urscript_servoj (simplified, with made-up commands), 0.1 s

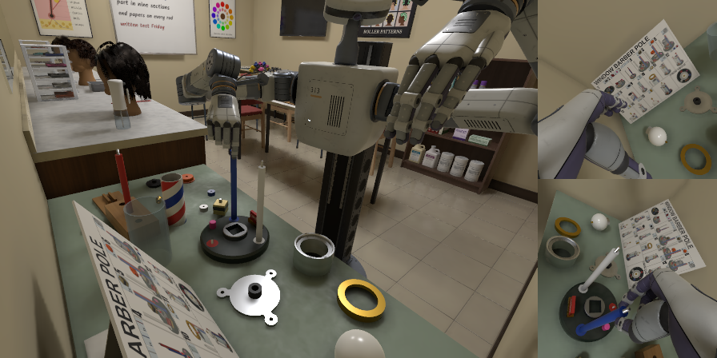R joints 83 40 -67 116 77 -74 25, 497 -46 224, 2 2 -100, 64 77 3, 2, tips 16 34 125, 21 58 126, 7 45 69, -10 41 61, -22 41 55. L joints 110 68 -71 99 91 -91 20, 520 360 383, 0 0 -100, -98 20 0, 96, tips 15 12 123, 21 -106 124, 4 -106 125, -13 -107 122, -28 -104 102. Torso joints 574. Base. Camera 932 446 470, -69 -58 -44, -66 75 5
right: servoj([1.4562, 0.6905, -1.1724, 2.0183, 1.3467, -1.2877, 0.4332])
right: rq_move(248)
right: set_thumb([0.016, 0.034, 0.125])
right: set_index([0.021, 0.058, 0.126])
right: set_middle([0.007, 0.045, 0.069])
right: set_ring([-0.010, 0.041, 0.061])
right: set_little([-0.022, 0.041, 0.055])
left: servoj([1.9133, 1.1939, -1.2359, 1.7261, 1.5797, -1.5858, 0.3530])
left: rq_move(0)
left: set_thumb([0.015, 0.012, 0.123])
left: set_index([0.021, -0.106, 0.124])
left: set_middle([0.004, -0.106, 0.125])
left: set_ring([-0.013, -0.107, 0.122])
left: set_little([-0.028, -0.104, 0.102])
set_torso([0.574])
set_base([0.000, 0.000, 0.0000])

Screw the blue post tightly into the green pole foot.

right: servoj([1.4563, 0.6893, -1.1735, 2.0194, 1.3456, -1.2885, 0.4356])
right: rq_move(240)
right: set_thumb([0.023, 0.031, 0.125])
right: set_index([0.015, 0.063, 0.126])
right: set_middle([0.007, 0.045, 0.068])
right: set_little([-0.021, 0.041, 0.055])
